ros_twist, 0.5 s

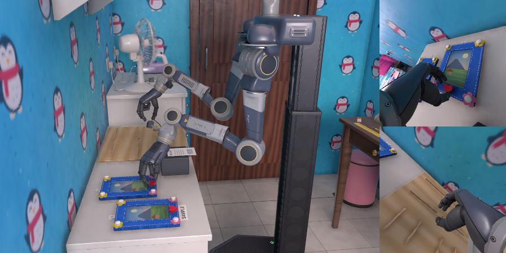R 541 -157 142, 0 0 -100, 94 34 0, 23, tips 15 28 124, 24 66 126, 6 66 125, -10 40 66, -21 39 60. L 451 245 39, 2 2 -100, -55 -83 -2, 29, tips 15 -24 124, 24 -68 125, 6 -69 125, -10 -42 57, -22 -42 51. Base. Camera 186 1383 640, 10 -94 -33, -99 -10 0

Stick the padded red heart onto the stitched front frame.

right_twist: {linear: {x: 0.000, y: 0.000, z: 0.000}, angular: {x: 0.00, y: 0.00, z: 0.00}}
right_gripper: {position: 0.024}
right_thumb: {thumb_x: 0.000, thumb_y: 0.000, thumb_z: 0.000}
right_index: {index_x: 0.000, index_y: 0.000, index_z: 0.000}
right_middle: {middle_x: 0.000, middle_y: 0.000, middle_z: 0.000}
right_ring: {ring_x: 0.000, ring_y: 0.000, ring_z: 0.000}
right_little: {little_x: 0.000, little_y: 0.000, little_z: 0.000}
left_twist: {linear: {x: 0.019, y: 0.026, z: 0.022}, angular: {x: 0.37, y: -0.24, z: 0.00}}
left_gripper: {position: 0.030}
left_thumb: {thumb_x: 0.000, thumb_y: -0.002, thumb_z: 0.000}
left_index: {index_x: 0.000, index_y: 0.000, index_z: 0.000}
left_middle: {middle_x: 0.000, middle_y: 0.000, middle_z: 0.000}
left_ring: {ring_x: 0.000, ring_y: 0.000, ring_z: 0.005}
left_little: {little_x: 0.003, little_y: 0.004, little_z: 0.012}
cmd_vel: {linear: {x: 0.000, y: 0.000}, angular: {z: 0.000}}
